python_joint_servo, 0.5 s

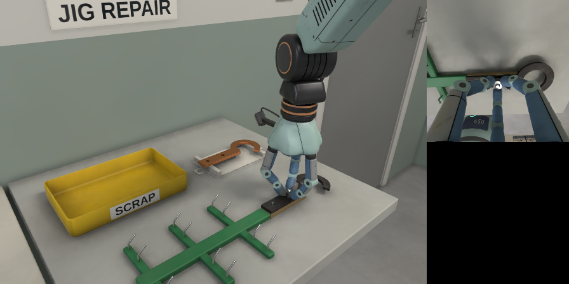R joints 13 15 111 4 43 100, 415 -96 854, 0 0 -100, -42 -91 0, 13, tips 0 -14 145, 12 7 145, -14 7 146. Torso joints 164. Base. Camera 26 314 1225, 76 -47 -45, -52 -85 0
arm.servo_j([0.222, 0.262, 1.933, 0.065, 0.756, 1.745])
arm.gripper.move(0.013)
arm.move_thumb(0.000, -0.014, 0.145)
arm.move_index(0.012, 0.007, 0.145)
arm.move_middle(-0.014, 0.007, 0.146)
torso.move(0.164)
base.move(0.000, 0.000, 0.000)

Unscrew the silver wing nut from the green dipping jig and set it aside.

arm.servo_j([0.223, 0.264, 1.930, 0.066, 0.760, 0.706])
arm.gripper.move(0.000)
arm.move_thumb(0.000, -0.008, 0.143)
arm.move_index(0.003, 0.002, 0.140)
arm.move_middle(-0.005, 0.003, 0.141)
